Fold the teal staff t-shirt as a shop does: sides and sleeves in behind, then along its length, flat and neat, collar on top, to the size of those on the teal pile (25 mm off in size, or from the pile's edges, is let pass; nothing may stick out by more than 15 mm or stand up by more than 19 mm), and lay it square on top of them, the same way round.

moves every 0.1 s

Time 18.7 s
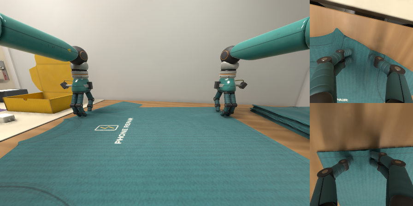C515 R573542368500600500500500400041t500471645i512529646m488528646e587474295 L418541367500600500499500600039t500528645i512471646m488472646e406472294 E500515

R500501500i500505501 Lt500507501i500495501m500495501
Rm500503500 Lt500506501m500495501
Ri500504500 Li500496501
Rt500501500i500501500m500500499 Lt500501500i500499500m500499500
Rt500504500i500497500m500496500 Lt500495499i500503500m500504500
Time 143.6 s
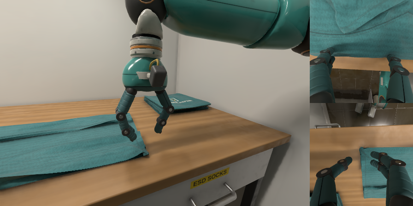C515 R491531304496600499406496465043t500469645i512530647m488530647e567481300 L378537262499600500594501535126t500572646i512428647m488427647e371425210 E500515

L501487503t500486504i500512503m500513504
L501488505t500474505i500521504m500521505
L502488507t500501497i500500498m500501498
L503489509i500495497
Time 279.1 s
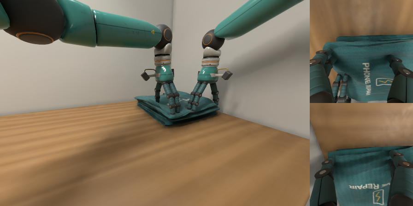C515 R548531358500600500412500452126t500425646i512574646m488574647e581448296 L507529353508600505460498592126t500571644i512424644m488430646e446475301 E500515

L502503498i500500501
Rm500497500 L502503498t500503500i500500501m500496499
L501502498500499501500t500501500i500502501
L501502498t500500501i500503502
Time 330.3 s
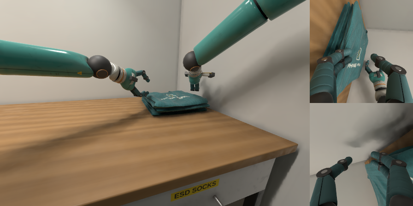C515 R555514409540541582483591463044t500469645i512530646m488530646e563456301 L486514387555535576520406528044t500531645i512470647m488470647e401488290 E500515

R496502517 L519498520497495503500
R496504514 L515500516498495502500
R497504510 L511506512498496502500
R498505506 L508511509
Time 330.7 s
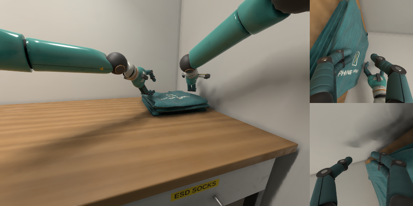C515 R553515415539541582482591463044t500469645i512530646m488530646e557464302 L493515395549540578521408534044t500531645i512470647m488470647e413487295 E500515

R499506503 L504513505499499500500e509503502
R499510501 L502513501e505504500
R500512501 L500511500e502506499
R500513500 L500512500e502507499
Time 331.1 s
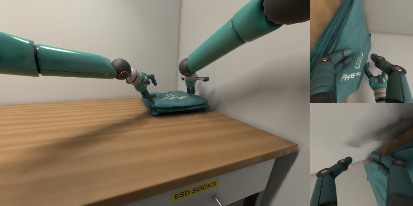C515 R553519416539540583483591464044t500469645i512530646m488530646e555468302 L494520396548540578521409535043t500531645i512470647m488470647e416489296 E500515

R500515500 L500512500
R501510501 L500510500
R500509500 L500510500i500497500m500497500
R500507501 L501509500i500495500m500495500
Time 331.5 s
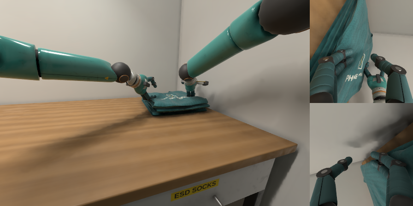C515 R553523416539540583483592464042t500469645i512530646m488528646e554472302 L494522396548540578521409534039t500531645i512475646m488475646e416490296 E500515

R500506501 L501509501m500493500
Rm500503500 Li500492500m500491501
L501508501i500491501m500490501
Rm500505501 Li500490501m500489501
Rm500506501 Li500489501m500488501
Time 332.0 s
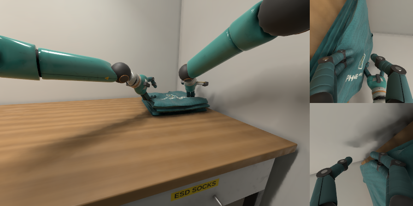C514 R553524416539541582482591463041t500469645i512529646m488527646e554472302 L494522396548541578521409535039t500531645i512475646m488475646e416490296 E500515

Ri500502500m500507501 L501508501i500488501m500487501
R500500501i500502501m500507501 L501505501i500488501m500487501
R500495501i500503501m500508501 L501500500i500488501m500487502
R501489501 L500494500i500489501m500487502
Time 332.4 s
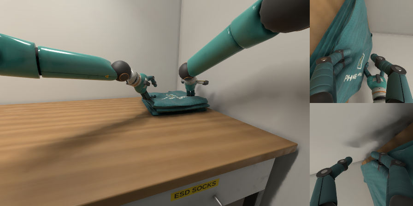C515 R553522416539541582482591463044t500469645i512530647m488531647e554471302 L494521396548541578521409535045t500531645i512468646m488469647e416489296 E500515

R500484500 L500488500i500491501
R500482499i500500499 L500485498
R500484497i500499499m500498499 L501485496500501500500i500498500m500497500
R503488491m500496499 L503487491500502500500i500505500m500505499
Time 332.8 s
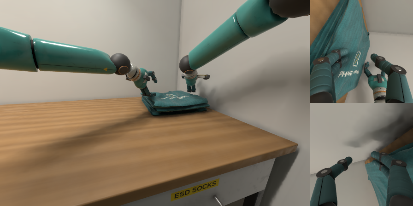C515 R553515414539540583483591464045t500469645i512530646m488533647e557465302 L495515395549541577522409535052t500531645i512462647m488461648e414487296 E500515

R504490486e515475497 L505490485500502500500i500507499m500508499
R504497483 L507497481500503500500i500507499m500508499
R504503484 L506503482501503500500
R504510487 L505510486500503500500m500503500
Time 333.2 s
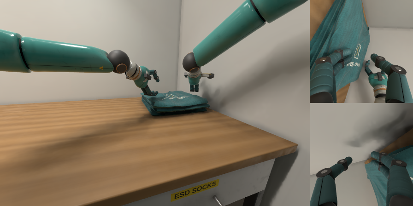C515 R555515408539540583483591464044t500469645i512530646m488531646e564457301 L497515387552541575523409533045t500531645i512469646m488469647e411488294 E500515

R503512491 L504512490e496505498
R501514495 L502514495500501500500
R500515499 L501515498
R499514501 L500514500
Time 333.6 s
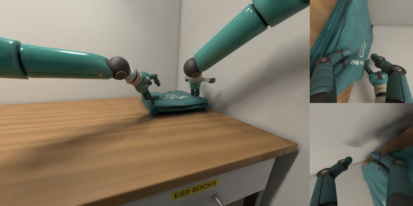C515 R556520406539540583483591463044t500469645i512530646m488531646e565458301 L498520385553541575524409533044t500531645i512470646m488470647e410490293 E500515

R500515500 L500514500
R500511500 L500512500i500500501
R500508500 L500511500
R500507501 L500510501i500497501m500495500
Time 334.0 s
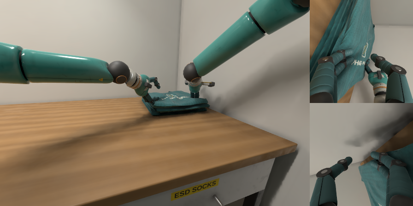C514 R556523406539540583482591464042t500469645i512529646m488527646e564461302 L498522385553541575524409533039t500531645i512474646m488476646e411493293 E500515

Rm500502501 Li500495501
Rm500504501 Li500493501m500491501
R501504501 Lm500490501
R501500501i500502501m500505501 L501504502i500492501m500488501
R501496502m500506501 L501499502i500491501m500487502
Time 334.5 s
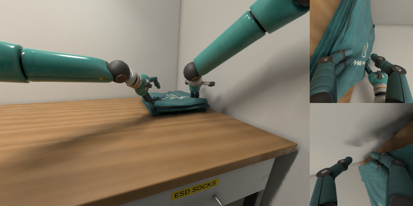C515 R556523406539541582482591463042t500469645i512530647m488528647e565461302 L498522385553541574524409533041t500531645i512472647m488474646e410492293 E500515

R500490501m500506501 L501493501i500491501
R500484500e500486498 L500488500m500489501
R501482499m500502500 L500485499500501499500
R501484497i500499499m500499499 L501484497500502499500m500496500
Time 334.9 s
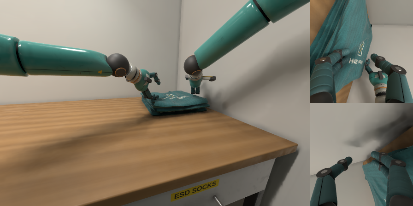C515 R556517405539541582482591463045t500469645i512531647m488533647e565456301 L498517385554541574524409533050t500531645i512465647m488463647e410489293 E500515

R502489491m500497499 L504488491500503500500i500503500m500504500
R503490486 L506491485500504500500i500504499m500507499
R505497483e516491495 L508496482500504500500i500505499e493497498
R504503484e518499496 L508503482500504500500e494501498
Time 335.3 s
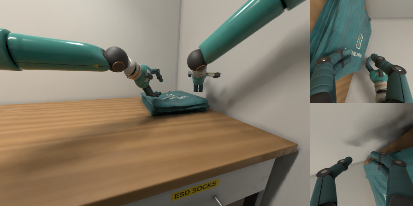C515 R557514399539540583483591463043t500469645i512529646m488530646e570451299 L501513378558541571526409532045t500531645i512469647m488468646e407487293 E500515

R503510488 L506509486500504500500m500502500e496505497
R502512492 L504513490500504500500e497506497
R501513496 L502513495e499507498
R501516498 L501515498e501510498
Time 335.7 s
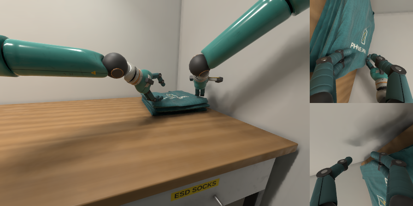C515 R558519396539541583483591463043t500469645i512529646m488530646e574452299 L503519374561541568527409530044t500531645i512470646m488470646e406489292 E500515

R500514500 L500514500e502510498
R500513500 L500514500e502509498
R500512500 L500512500e502507498
R500509500 L500512500i500498501e502506498
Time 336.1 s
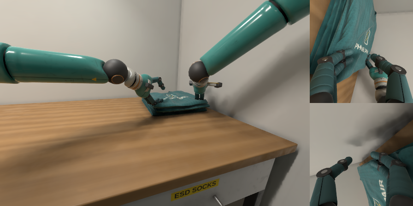C515 R558524396539540583482592464042t500469645i512529646m488528646e573456300 L503522374561541568527409530040t500531645i512474646m488474646e406492292 E500515

L501511501i500496501m500495501
Ri500501501m500504501 Li500494501m500493501
Li500493501m500491502
Ri500502501m500506501 Li500492501m500490502
Ri500502500m500507501 Li500491501m500489502
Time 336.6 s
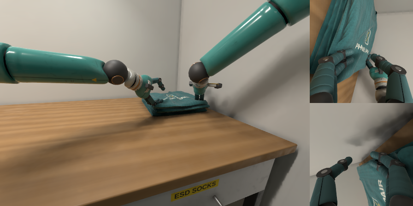C514 R558524396539541582482591463041t500469645i512529647m488527646e573457300 L503523374561541568528409530039t500531645i512474646m488475646e406492292 E500515

Ri500502500 Li500490501m500488501
Rm500508501 Li500490501m500488501
Ri500502500m500508501 Li500489501m500487501
Rm500509501 Lm500487501
Li500489501m500487501
Rm500509500 Lm500487501
R501503501i500502499m500509500 L501508501i500489501m500486501
R501500501m500509500 L501505501
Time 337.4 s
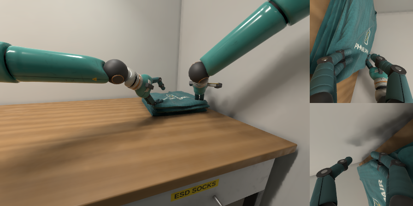C514 R558524396539541582482591463043t500469645i512530647m488529647e573456300 L503522374561541568528409530043t500531645i512471647m488472647e407491292 E500515

R500496501 L500500501
R500491501m500508500 L500495500i500491500
R500487500 L500490500i500493500
R500485500i500499500m500503500 L500486500i500496500
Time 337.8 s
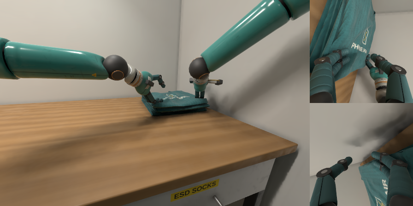C515 R558520396539541582482591463047t500469645i512531646m488536647e573454299 L503519374561541568528409531051t500531645i512463647m488462647e406490292 E500515

R500485500m500497500 L499484500i500501500m500498500
R500486500m500494500 L499485500i500506499m500506499
R500492500m500494500 L500491500i500508499m500509499
Lm500509499
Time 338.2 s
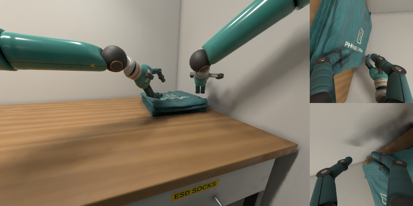C515 R558514396539541582482591463045t500469645i512531646m488532647e574450298 L503513374561541568527409530048t500531645i512466647m488464647e405487292 E500515

R500501500
hold
Rm500499500
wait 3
L501501500
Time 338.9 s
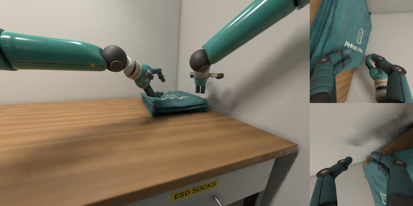C515 R558514396539541582482591463044t500469645i512531646m488530647e574450298 L503513374561541568527409530044t500531645i512469646m488469646e405487292 E500515

hold
L500501500
hold
B496500500
B485499500
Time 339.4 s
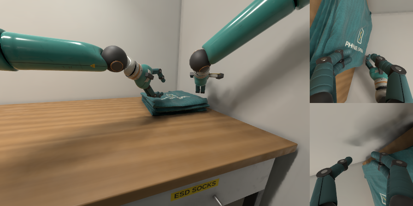C515 R558515396539541582482591463044t500469645i512531646m488530647e574450298 L503514374561541568527409531044t500531645i512469646m488469646e405487292 E500515

B473498500
B470498500
B478499500
hold
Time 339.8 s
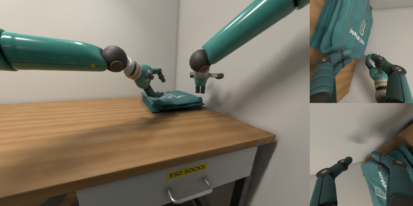C514 R558514396539540583482592464044t500469645i512531646m488530647e574451300 L503513374561540569527409530044t500531645i512469646m488469646e405487294 E500515

L499505506
hold
hold
hold
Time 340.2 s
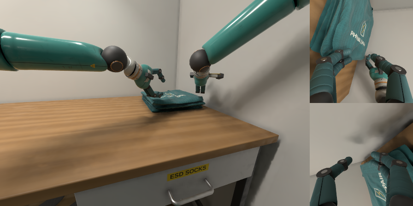C515 R558514396539541582482591463044t500469645i512531646m488530647e574451298 L503513374561541568527409530044t500531645i512469646m488469646e405487292 E500515

hold
hold
hold
hold
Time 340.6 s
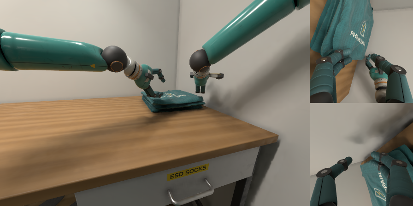C515 R558515396539541582482591463044t500469645i512531646m488530647e574451298 L503513374561541568527409530044t500531645i512469646m488469646e405487292 E500515

L503500501
R498501500 L506501503
R497503500 L511503504
R497505500 L512504505
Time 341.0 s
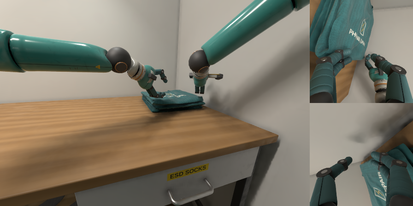C515 R557515396539541582482591463044t500469645i512531646m488530647e574451298 L506514376561541568527409531044t500531645i512469646m488469646e408487293 E500515

R498507500 L510506504
R499508500 L505508503
R500510500 L502510501
R500512500 L500511500
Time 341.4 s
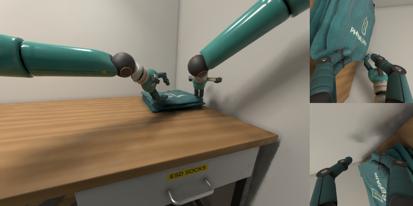C515 R557519396539541582482591463044t500469645i512531646m488530647e573453299 L508518377561541568527409530044t500531645i512469646m488469646e411490294 E500515

R500514500 L500513500
R500513500 L500513500
R500511500 L500511500
R500508500i500500501 L500508500
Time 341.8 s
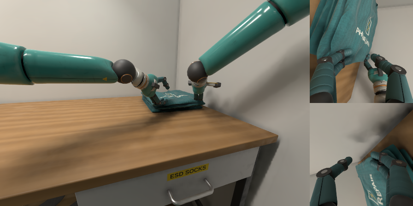C515 R557523396539540583482591464042t500469645i512529646m488527646e572457300 L508522377561541568527409530042t500531645i512473646m488471646e412493293 E500515

L501507500
Rm500504500 L501506501i500496501
Rm500506500 Li500494501
Rm500507501
Ri500503500m500508501 Li500492502m500497501
Rm500509501 Li500491502
R501500501i500504500m500509501 L500502501m500496501
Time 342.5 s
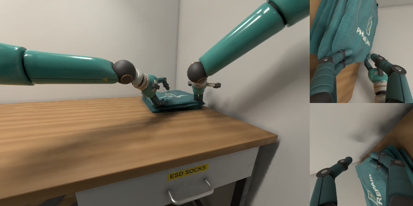C515 R557524396539541583482591463041t500469645i512528647m488526646e572457300 L508522377560541568528409530041t500531645i512473647m488471647e412494293 E500515

R501496501m500509501 L500498501i500491501
R501490501m500509501 L501491501e498492502
R500484500m500507501 L500484501i500492500e498488503
R498482499i500500501 L500481500m500500499e497487502
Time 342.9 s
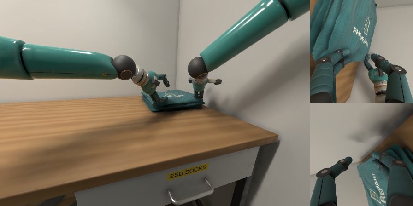C515 R557519396539541582482591463046t500469645i512532647m488534647e573454299 L508518377560541568528409531047t500531645i512466647m488468647e412490294 E500515

R496484498i500499500m500498500 L499480500i500501500m500501500
R491488497i500498500m500495500 L495488500501501499500i500505499
R486491495m500495499 L489495500502502498500m500501500
R482496494 L478500499502502497500i500504499
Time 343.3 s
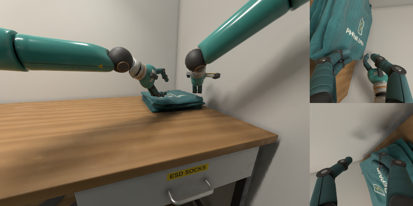C515 R553514395539541582482591463045t500469645i512531647m488532647e572450298 L506513376562539568527408529045t500531645i512468647m488469647e409487293 E500515

R482502494 L468499499502502497500i500502500
R486508495m500499500e489503503 L464501498503503498500
R490512497e489505503 L465502498503503497500
R495514499 L465506498503503497500
